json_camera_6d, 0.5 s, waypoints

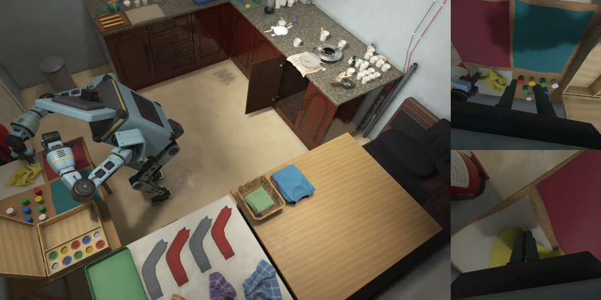R -1213 71 1818, -4 57 82, 98 -15 15, 4. L -926 78 1577, -33 63 70, 37 77 -52, 36. Base. Camera 2361, 3 -56 -83
{"right": {"position": [-1.213, 0.071, 1.818], "rotation": [-0.209, -0.809, 0.550, 0.977, -0.147, 0.155], "gripper": 0.004}, "left": {"position": [-0.926, 0.078, 1.577], "rotation": [0.866, -0.084, 0.492, 0.371, 0.769, -0.521], "gripper": 0.036}, "base": [0.000, 0.000, 0.000]}

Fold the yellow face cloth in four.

{"right": {"position": [-1.217, 0.057, 1.789], "rotation": [-0.209, -0.808, 0.551, 0.977, -0.145, 0.159], "gripper": 0.000}, "left": {"position": [-0.926, 0.078, 1.577], "rotation": [0.866, -0.084, 0.493, 0.371, 0.769, -0.521], "gripper": 0.036}, "base": [0.000, 0.000, 0.000]}
